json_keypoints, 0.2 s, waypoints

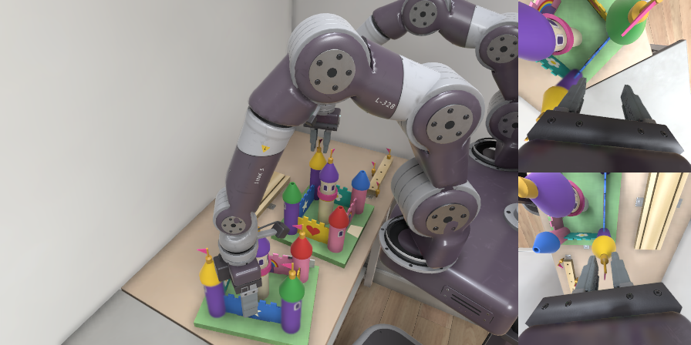R 477 -62 206, 1 0 -100, 88 47 1, 26. L 272 420 171, -1 -1 -100, -92 40 1, 64. Base. Camera -78 678 784, 60 -54 -59, -68 -73 -3
{"right": {"points": [476.1, -62.3, 325.8, 456.6, -73.1, 205.6, 497.3, -51.6, 205.9]}, "left": {"points": [272.5, 420.5, 290.7, 232.8, 436.7, 171.0, 310.2, 403.1, 170.5]}, "base": [0.0, 0.0, 0.000]}

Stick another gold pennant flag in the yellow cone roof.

{"right": {"points": [476.4, -63.1, 328.1, 457.0, -73.8, 208.0, 497.7, -52.2, 208.3]}, "left": {"points": [272.3, 420.5, 290.8, 232.7, 436.7, 171.0, 310.0, 403.1, 170.6]}, "base": [0.1, -0.2, 0.000]}
